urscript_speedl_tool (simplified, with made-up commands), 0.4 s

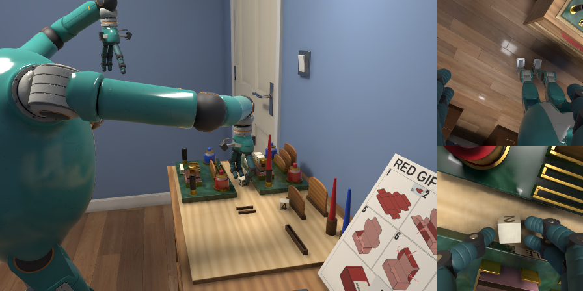R 69 462 1096, 0 100 0, -51 0 86, 33, tips 0 -26 145, 12 25 147, -12 24 147. L -392 124 1352, 0 100 -1, 62 -1 -78, 126, tips 0 75 145, 12 -74 147, -12 -74 147. Base. Camera 507, -1 31 95, 100 3 0

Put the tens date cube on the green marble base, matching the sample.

right: speedl(in_tool([0.000, 0.000, 0.013, 0.00, 0.00, 0.00]), a=5)
right: rq_move(219)
right: set_thumb([0.000, 0.010, 0.000])
right: set_index([0.000, -0.015, 0.000])
right: set_middle([0.000, -0.017, -0.001])
left: speedl(in_tool([0.000, 0.000, 0.000, 0.00, 0.00, 0.00]), a=5)
left: rq_move(0)
left: set_thumb([0.000, 0.000, 0.000])
left: set_index([0.000, 0.000, 0.000])
left: set_middle([0.000, 0.000, 0.000])
set_base([0.000, 0.000, 0.000])
